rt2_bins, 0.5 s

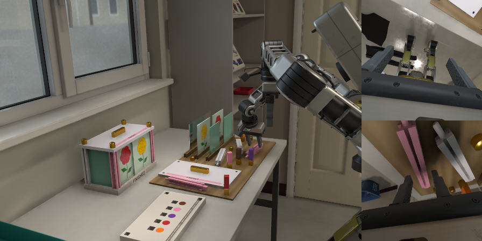R 413 -428 52, -14 -40 -91, 94 -33 0, 40. L 339 45 313, 0 0 -100, 0 -100 0, 110. Base. Camera 319 1163 626, 26 -93 -28, -97 -26 -4

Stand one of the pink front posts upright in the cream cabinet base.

0 128 128 108 128 128 128 161 128 128 128 128 128 128 0 128 128 128
